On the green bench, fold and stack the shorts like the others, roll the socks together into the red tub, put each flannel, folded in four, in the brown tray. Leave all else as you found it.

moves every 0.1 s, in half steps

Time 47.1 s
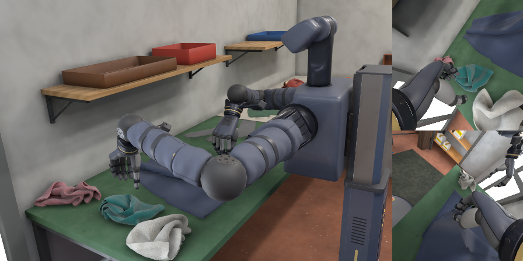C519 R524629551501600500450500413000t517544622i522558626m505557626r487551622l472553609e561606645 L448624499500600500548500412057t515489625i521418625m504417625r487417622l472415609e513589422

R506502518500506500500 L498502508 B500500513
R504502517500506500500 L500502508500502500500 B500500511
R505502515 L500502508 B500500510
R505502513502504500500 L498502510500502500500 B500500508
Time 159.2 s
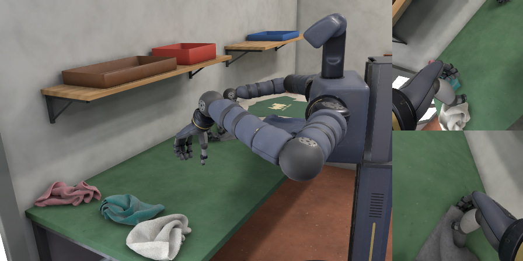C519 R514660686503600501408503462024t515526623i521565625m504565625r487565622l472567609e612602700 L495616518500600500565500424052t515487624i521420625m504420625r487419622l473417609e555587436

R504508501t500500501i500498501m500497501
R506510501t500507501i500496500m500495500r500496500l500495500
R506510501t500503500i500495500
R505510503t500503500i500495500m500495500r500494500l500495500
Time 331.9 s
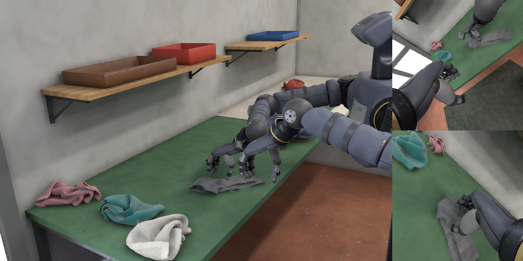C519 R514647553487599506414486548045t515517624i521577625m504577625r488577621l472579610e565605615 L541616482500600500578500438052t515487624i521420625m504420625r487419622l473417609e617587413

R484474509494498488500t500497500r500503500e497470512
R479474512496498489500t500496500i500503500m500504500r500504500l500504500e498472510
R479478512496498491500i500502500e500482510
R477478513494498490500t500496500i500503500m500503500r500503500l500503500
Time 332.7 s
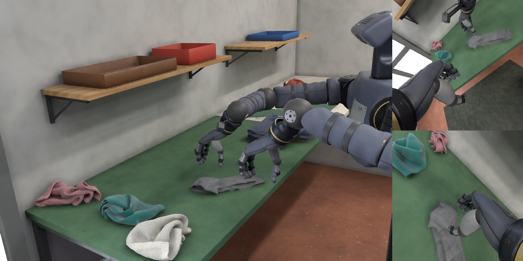C519 R506637557500600499411501546057t515511624i521583625m504583625r487583621l472585610e565598618 L541616482500600500578500438052t515487624i521420625m504420625r487419622l473417609e617586413

hold
hold
R498514498t500501500i500499500m500499500r500499500l501499500
R498524498m500500501r500498500l501498500
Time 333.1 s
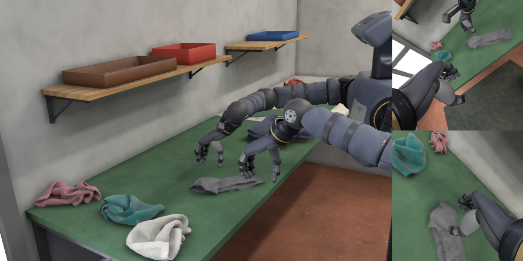C519 R506639557500600499411500546056t515511624i521582625m504583625r487583621l472585610e565599618 L542616482500600500578500438052t515487624i521420625m504420625r487419622l473417609e617586413

R498532498t501507500i500497500m500499500
R498534498502502500500t500503500i500497500m500497500r500497500
R499538496t501507500i500496500m500498500r500498500l500498500
R499538496t501514498i500492499m500495499r500498500
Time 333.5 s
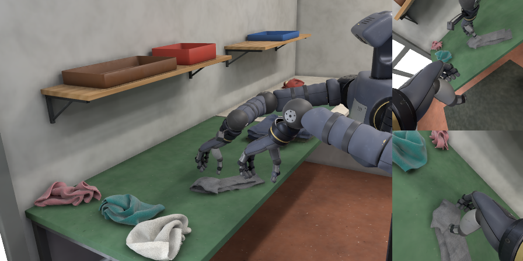C519 R506646557500600500412500547048t515517624i521578625m504580625r488580622l473582610e565602617 L541616482500600500578500438052t515487624i521420625m504420625r487419622l473417609e617586413

R498542498t500502500i500499500m500499500
R498540500500502500500t499496500m500498500
R498538498t499492501e501508496
R498536498e500504498
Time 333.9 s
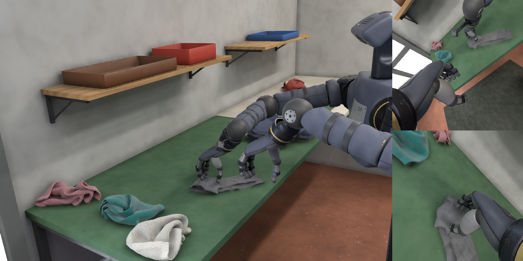C519 R505654556500600500412500548046t515516624i521578625m504578625r488579622l473581610e566606616 L541616483500600500578500438052t515487624i521420625m504420625r487419622l473417609e617586413

R498532500
R500526500
R500516500
hold
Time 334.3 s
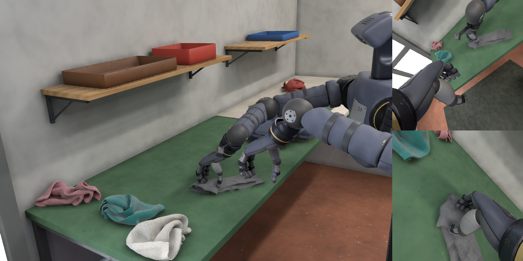C519 R505658556500600500412500548047t515516624i521578625m504578625r488579622l473581610e566608616 L542616482500600500578500438052t515487624i521420625m504420625r487419622l473417609e617587413

hold
R500506498t500503500i500497500m500497500r500497500l500498500
R502508498t501513499i500494500r500494500l500494500
Rt502528494i500486498m500493499r500494500l500494500
Rt504542484i499478494m500488497r500494500l500494500
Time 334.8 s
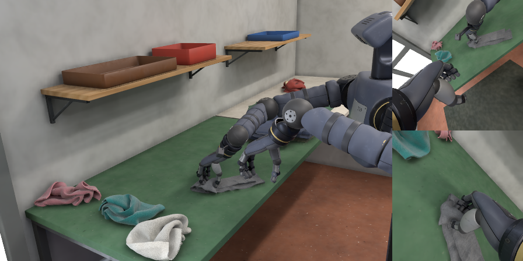C519 R506658556500600500412500548022t516534622i521569624m504573625r488574622l473576610e566609616 L541616482500600500578500438052t515487624i521420625m504420625r487419622l473417609e617587413

R500504498i499479495m500487497r500494500l500494500
Rt502514494i500488497r500492500l500492500
Rt501503500i500491498m500496500r500493500l500493500
Rt500500501i500492498r500495500l500494499
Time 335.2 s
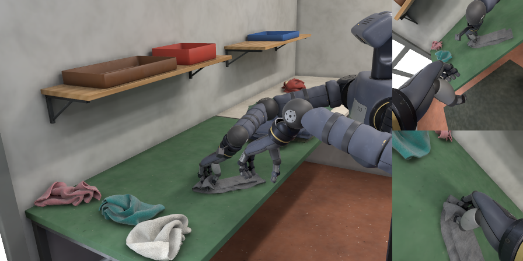C519 R506658556500600500412500548005t516545618i521565624m504566624r488565622l473567610e566609616 L541616482500600500578500438052t515487624i521420625m504420625r487419622l473417609e617587413

R502502498t500500501i500492499m500496500r500496500l500496499
Rt500503500i500491499r500497500
Rt502515494i500486496m500493498r500497500l500498500
Rt503521490i499483494m500492498r500497500l500498500
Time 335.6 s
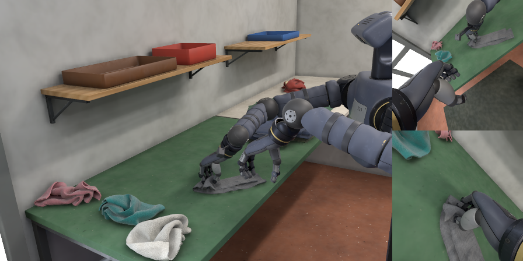C519 R506658556500600500412500548004t516544620i521563625m504563624r488562622l473564609e566609616 L541616482500600500578500438052t515487624i521420625m504420625r487419622l473417609e617587413

R500504498t504526485i499479491m500489496l500497500
Rt504526485i499478491r500498500
R502504498500498500500t504527484i499477491m500489496r500498500l500498500
Rt504527484m501488496r500498500
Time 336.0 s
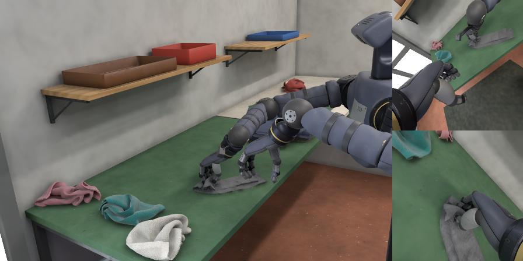C519 R506658556500600500412500547002t516546619i519563625m503562624r487559622l473561609e566609616 L541616482500600500578500438052t515487624i521420625m504420625r487419622l473417609e617587413

Rt504527484i500476490r500498500l500498500
R500504500t505528483i502475490m501488495r500498500
Rm500487495r500498500
R500504498i497475490l500499500
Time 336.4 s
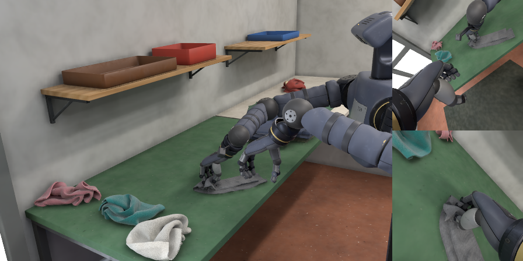C519 R506658556500600500412500547002t517545620i523563625m504562625r487558622l472559609e566609616 L542616483500600500578500438052t515487624i521420625m504420625r487419622l473417609e617587413

Rr500498500
Rt504529482i498474489l500499500
Rm502487494l500499500
Rr500499499
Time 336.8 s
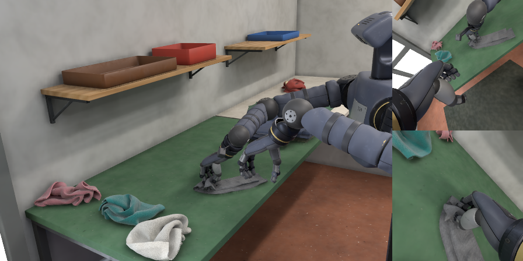C519 R507658556500600500412500547002t517545620i522563626m504562625r487557622l472558609e566609616 L542616482500600500578500438052t515487624i521420625m504420625r487419622l473417609e617587413

Rt504530482
hold
Rr500499500
Rl500499500
hold
Ri498473489
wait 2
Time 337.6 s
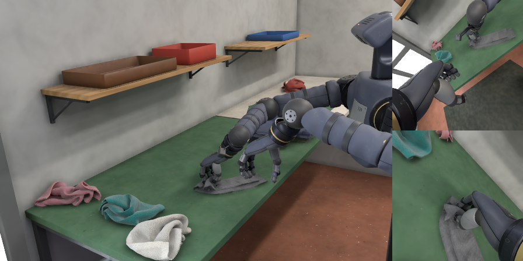C519 R507658556500600500412500547002t516546620i519563626m505562625r487556622l472557609e566609616 L542616482500600500578500438052t515487624i521420625m504420625r487419622l473417609e617587413

R498494502m500486494r500499500
R495486503
R493482505500502500500
R493480505t505531481i502473488r500499500
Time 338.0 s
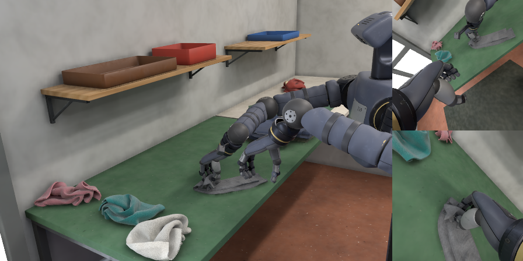C519 R506656556500600500412500547001t516545620i518563626m504561625r487555622l472557609e566608616 L541616482500600500578500438052t515487624i521420625m504420625r487419622l473417609e617587413

R491478504
R488480508
R486482509i499472488l500499500
R483486511498500500500m500486494
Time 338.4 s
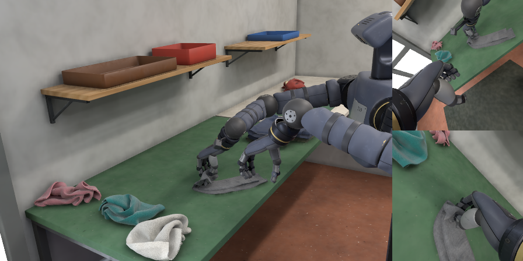C519 R503651558500600500412500548001t517545620i521563626m504561625r487555622l472557609e566605616 L541616482500600500578500438052t515487624i521420625m504420625r487419622l473417609e617587413

R481488512
R480490514
R481492512m501486494r500499500
R481494512
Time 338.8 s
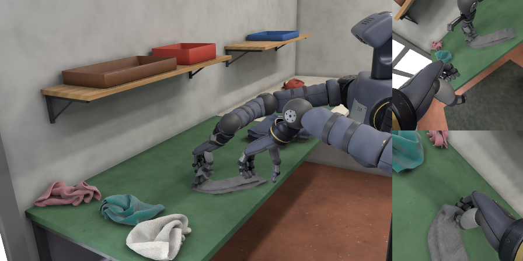C519 R499648560500600499412500548001t518545620i523563626m503561625r487554622l472556609e565604617 L541616482500600500578500438052t515487624i521420625m504420625r487419622l473417609e617587413

R481496512
R481498510m502486494
R488500506
hold
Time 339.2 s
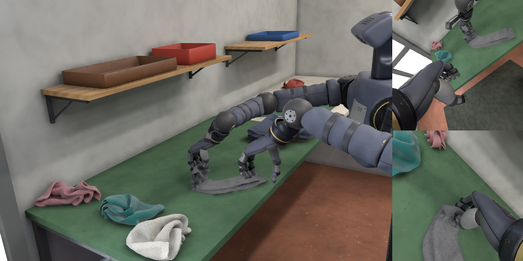C519 R496647562500600499412500548001t518545621i523563626m504561626r487554622l472556609e565603617 L541616483500600500578500438052t515487624i521420625m504420625r487419622l473417609e617587413

R500502500t503532480
hold
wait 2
R495502503503502505500l500499500
R490502506506502510500
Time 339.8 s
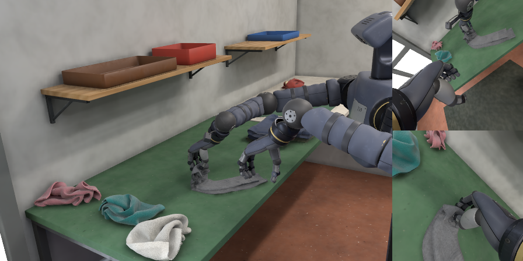C519 R496647563499600500412499548001t518545621i523563626m505561626r487554622l472556609e565603617 L541616482500600500578500438052t515487624i521420625m504420625r487419622l473417609e617587413

R486504507509500514500m500485493e498488500
R486506507509500514500
R486508509509502514500
R486510509509502516500
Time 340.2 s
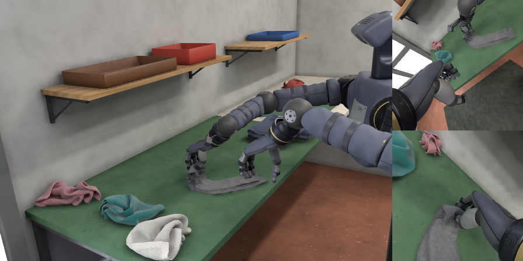C519 R492648565489599507414487548001t518546620i523563626m504561626r487554622l472555609e565602617 L541616482500600500578500438052t515487624i521420625m504420625r487419622l473417609e617586413

R486510509510500519500
R486510509512500519500r500499500
R486516509512500521500
R486520509512500521500
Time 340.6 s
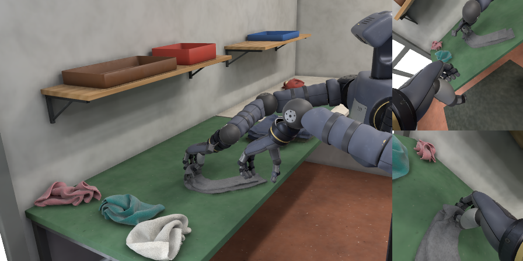C519 R489650567475596515417471547001t518546620i523563626m504561626r487553622l472555609e565604616 L541616482500600500578500438052t515487624i521420625m504420625r487419622l473417609e617586413

R490522508512500521500i497471487
R493522505510500521500
R498522500507500514500
R502518498
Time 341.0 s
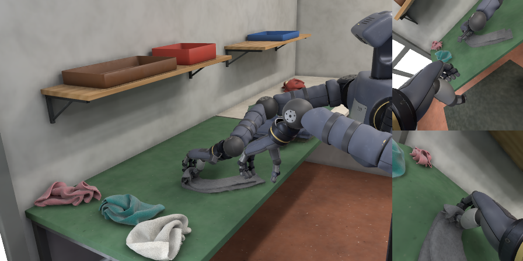C519 R486654568462590521421457544001t517546620i519564626m504561626r487553622l472555609e566608615 L541616482500600500578500438052t515487624i521420625m504420625r487419622l473417609e617586413

R507516495
R512516494
R514516491
R514512491e498496498
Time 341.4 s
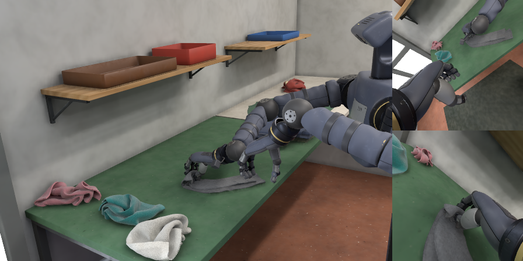C519 R488657568462590521422456544001t517546620i519564626m504561626r487553622l472555609e566610615 L541616482500600500578500438052t515487624i521420625m504420625r487419622l473417609e617586413

R508508494
hold
hold
hold
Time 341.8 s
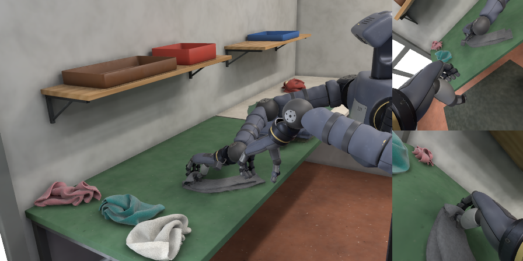C519 R490658567462590521422456544001t517546620i519564626m504561626r487553622l472555609e566609615 L541616482500600500578500438052t515487624i521420625m504420625r487419622l473417609e617586413

R500502500497502495500t504531481
R500502500496502491500t503521489i501477491m500489495r500502500l500502501
R502502498494500488500t500501500i502489497m500497498r500507500l500507501
R502502498494500488500t499487504i502497499m500501499r500509500l500507500
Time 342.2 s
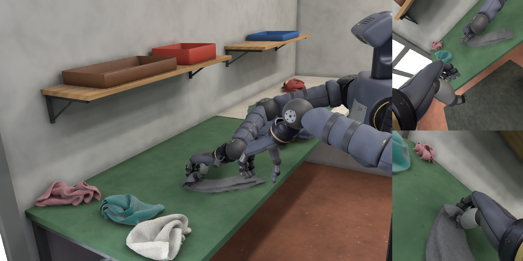C519 R490658566468593518419463546003t517544621i521563626m504561626r487557622l472559610e566609615 L541616482500600500578500438052t515487624i521420625m504420625r487419622l473417609e617586413

R502502498494500488500t498482504i501502499m500505499r500509499l500508500
R502502498492500488500i500500499m500502500r500504500
R504500499494500488500t499484501i500506499m500507500r500507500l500508500
R504500499494500490500t499489500i500503500m500502500r500504500l500505500
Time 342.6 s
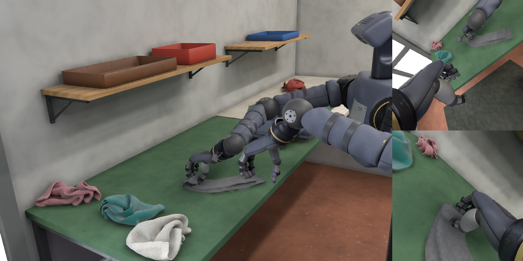C519 R491657566476596514416472547026t515525625i521566625m504566625r487566622l472567609e566608616 L541616482500600500578500438052t515487624i521420625m504420625r487419622l473417609e617586413

R505500497494500490500t500488499i500506500m500506500r500507500l500507500
R505502497494500490500t500498500
R503500497494500490500t501500500i500505500m500506500r500506500l500506500
R502500498494500490500t501500500i500505500m500505500r500505500l500506500
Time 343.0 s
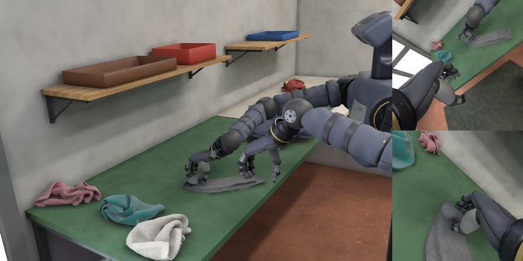C519 R493657565483598510415480548037t515520624i521572625m504572625r487572622l472574609e566608616 L541616482500600500578500438052t515487624i521420625m504420625r487419622l473417609e617586413

R502500498496500491500t500499500i500505500m500505500r500505500
R505500497496500491500t500498500l501504500
R505500497496500491500t500497500i500504500m500504500r500504500l501504500
R505500497496500491500t500496500r500504500
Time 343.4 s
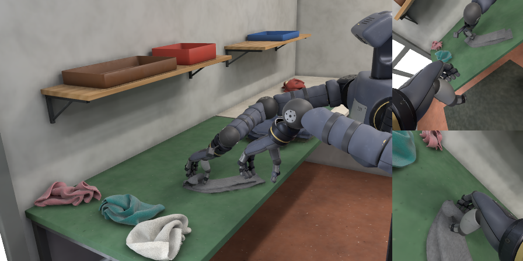C519 R494657565489599507414487549044t515517624i521577625m504577625r487577622l473580610e566608616 L541616482500600500578500438052t515487624i521420625m504420625r487419622l473417609e617586413

R503500497495500493500t500495500i500504500m500505500r500505500l500504500
R503498497495500493500i500503500m500503500
R505500497495500493500t500495500i500505500m500505500r500504500l500504500
R505500497497500493500t500497500i500503500m500503500
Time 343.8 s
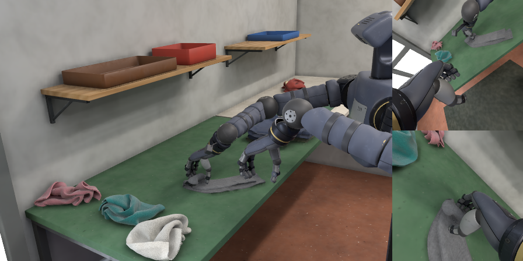C519 R495656564495600503413494549054t515512624i521582625m504582625r487582622l473584610e566607616 L541616482500600500578500438052t515487624i521420625m504420625r487419622l473417609e617586413

R505500497497500495500t500495500i500505500m500505500r500505500l500503500
R505500497497500495500l500503500e498488502
hold
hold
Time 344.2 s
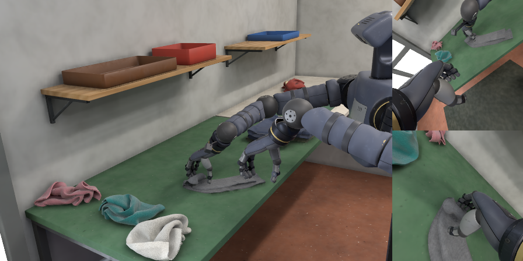C519 R496656564497600502413497549062t515508624i521586625m504586625r487586622l473588610e566606617 L541616482500600500578500438052t515487624i521420625m504420625r487419622l473417609e617586413

hold
R503500497
R506498493500498502500
R508498492500496502500
R510500494500494500500
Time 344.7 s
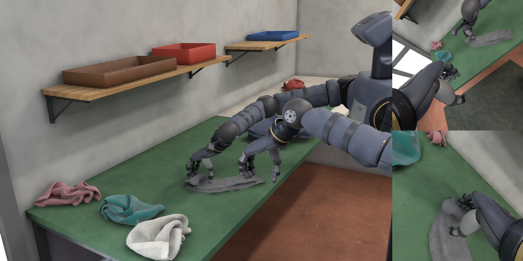C519 R497655562496600502412496548062t515508624i521586625m504586625r487586622l473588610e566606617 L541616482500600500578500438052t515487624i521420625m504420625r487419622l473417609e617586413

R510502494
R510502492500496500500
R510500492500496500500
R510500492500496500500
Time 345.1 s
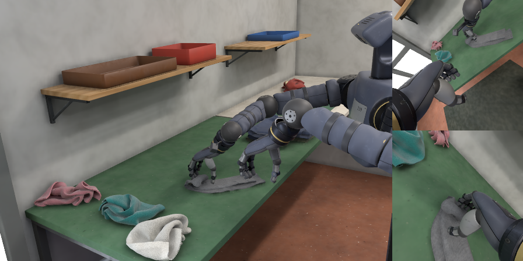C519 R499655561496600502411496545062t515508624i521586625m504586625r487586622l473588610e566607618 L541616482500600500578500438052t515487624i521420625m504420625r487419622l473417609e617586413

R510500494500496500500
R510502494500496500500
R510502494500496500500
R510502494500496498500
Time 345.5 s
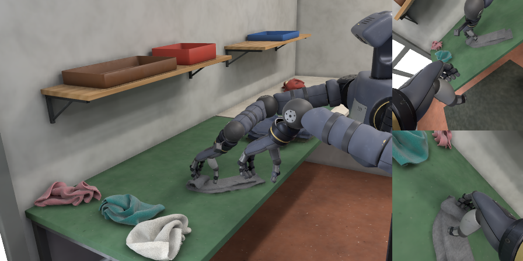C519 R501655560496600502410496542062t515508624i521586625m504586625r487586622l473588610e566607619 L541616482500600500578500438052t515487624i521420625m504420625r487419622l473417609e617586413

R510502492500496498500
R510502492500496500500
R510502492
R510502494500496500500
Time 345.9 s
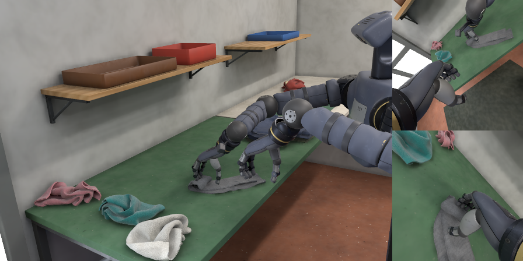C519 R503655558497600502408496540062t515508624i521586625m504586625r487586622l473588610e566607619 L541616482500600500578500438052t515487624i521420625m504420625r487419622l473417609e617586413

R510502494
R510502494500496500500
R510502492500496500500
R510502492500496500500
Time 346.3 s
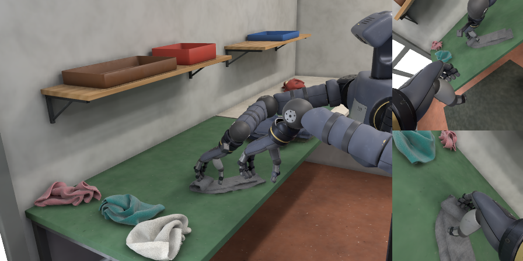C519 R505655557496600501407496537062t515508624i521586625m504586625r487586622l473588610e567607620 L541616482500600500578500438052t515487624i521420625m504420625r487419622l473417609e617586413

R510504494500496500500
R510504494500496500500
R510502492500496500500
R508502492500496500500
